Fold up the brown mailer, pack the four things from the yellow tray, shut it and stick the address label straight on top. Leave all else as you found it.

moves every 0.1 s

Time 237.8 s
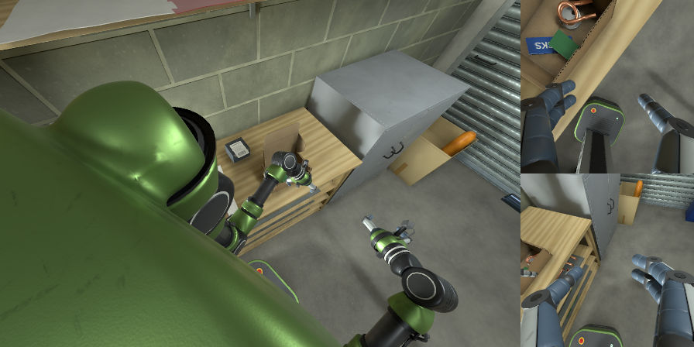C558 R602654294548561563581498441070t500456645i512543647m488543647e540658192 L549693353520596518586491450089t500554645i512448647m488448647e473658283 E546557

R487534494507493493500 L508496474507521488500
R487534494507493493500 L507497475507520487500
R488534494507492493500 L507496477508520487500
R488534494507492493500 L507497478508519486500
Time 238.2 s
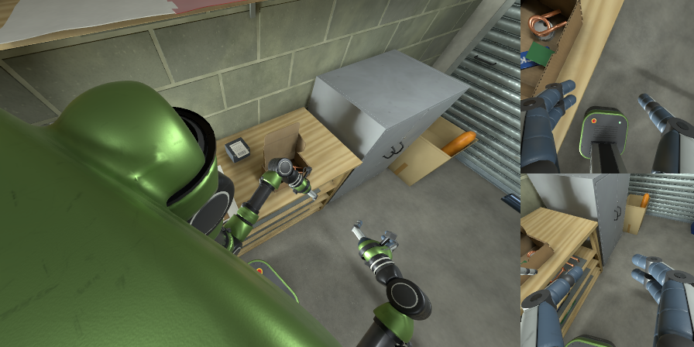C558 R598664293547553571585495448070t500456645i512543647m488543647e532655183 L552692345537591520571485431089t500554645i512448647m488448647e469658278 E546557

R487534494506492493500 L507497478508519486500
R487534494507492493500 L507498479507519485500
R487534494507492493500 L506498480507518484500
R487534494507492493500 L506498481508518484500
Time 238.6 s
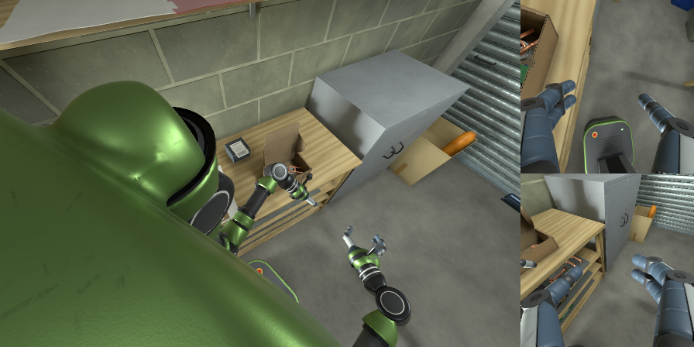C558 R594675292544544579589492455070t500456645i512543647m488543647e526653178 L555691339555582517553482417089t500554645i512448647m488448647e466658273 E546557

R488534495507493493500 L506498481508518484500
R487534495506493493500 L506498481508518484500
R488534495506493493500 L506498482507517483500
R488533495506492493500 L506498483507517483500
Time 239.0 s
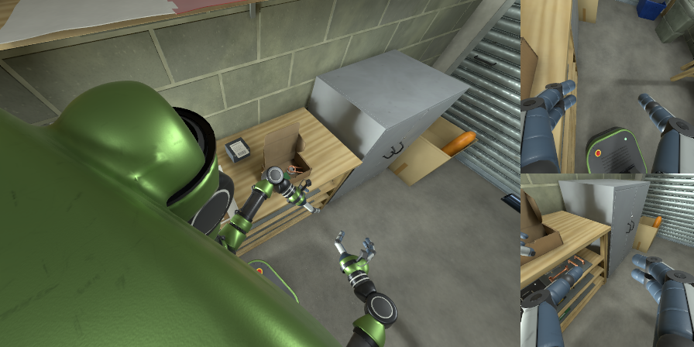C558 R591686291540535585591488461070t500456645i512543647m488543647e523652177 L557690333571569512533482407089t500554645i512448647m488448647e465658271 E546557

R488534495507492493500 L506498483507517483500
R487534495507492493500 L507498483508517483500
R488534495507492493500 L507498483507517483500
R488534495506493493500 L507498484507517483500
